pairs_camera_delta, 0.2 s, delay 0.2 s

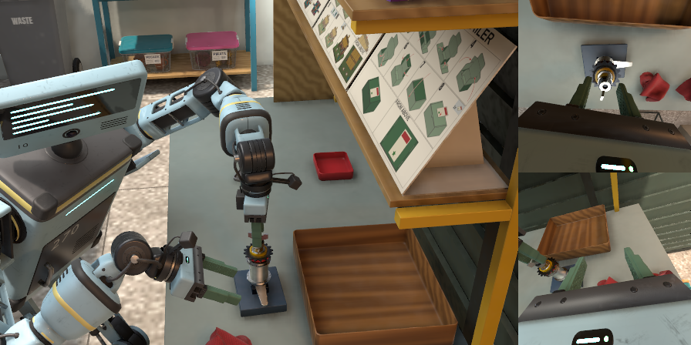R -53 220 1222, 87 34 35, 13 53 -84, 69. L -2 142 1430, 2 85 53, -9 53 -85, 46. Base. Camera 1062, -1 -85 -53

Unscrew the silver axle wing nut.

R: position x=+0 y=+0 z=+0 | L: position x=+25 y=-15 z=+23 rotation rx=+0.0 ry=+3.8 rz=+2.4
